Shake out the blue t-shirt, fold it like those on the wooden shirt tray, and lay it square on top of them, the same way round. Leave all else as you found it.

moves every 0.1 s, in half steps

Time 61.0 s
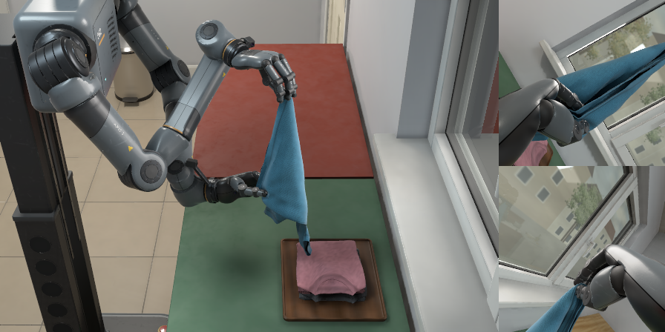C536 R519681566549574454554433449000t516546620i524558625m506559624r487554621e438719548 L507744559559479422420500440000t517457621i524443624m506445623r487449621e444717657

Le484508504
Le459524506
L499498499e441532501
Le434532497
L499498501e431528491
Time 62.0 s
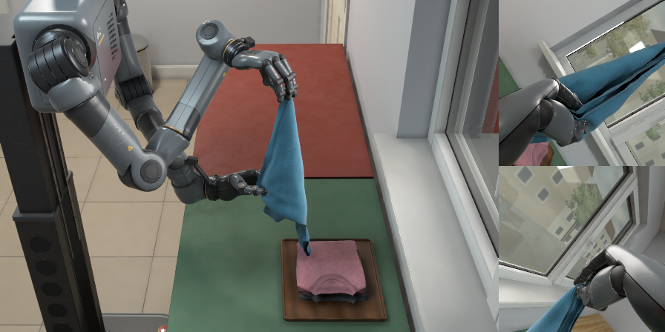C536 R519682566549574454554433449000t516546620i524558625m506559624r487554621e438719548 L507744561557482420419502442000t517457621i524443624m506445623r487449621e417727654

R505500511 L496494537513508499500
R505500511500498500500 L495494541513508499500
R505500511 L495492544516508499500
R505500509500498500500 L495490547518510499500
R504502510 L493488551520512498500
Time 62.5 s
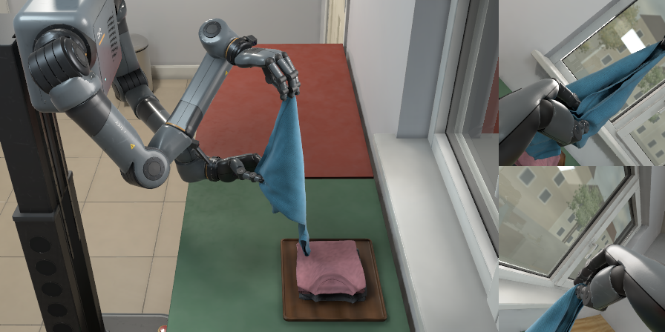C536 R521682569549574455555433450000t516546620i524558625m506559624r487554621e439718550 L506742573550494414414511450000t517457621i524443624m506445623r487449621e412729669

R505502514500498500500 L493488556520514498500
R508502517 L492488561521514499500
R507502519500498500500 L493486565523514498500e491480580
R505502520500496500500 L493484568521512496500e504472588
R504504521500496500500 L494482572520510495500e505466586
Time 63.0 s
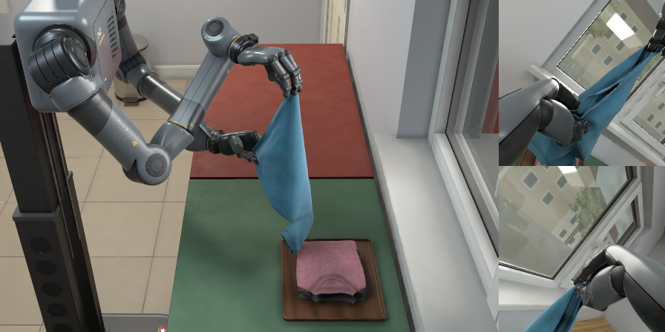C536 R523683574550574456556433451000t516546620i524558625m506559624r487554621e440718552 L503739590540511409409521463000t517457621i524443624m506445623r487449621e408724690

R505506523501496501500 L497480578520506492500e495464579
R505506526501494501500 L501480585517502489500e487462570
R504508530501494501500 L506478591514500489500e482460565
R502508531501494501500 L511476592514498489500
R502508531501494501500 L512474591516500488500
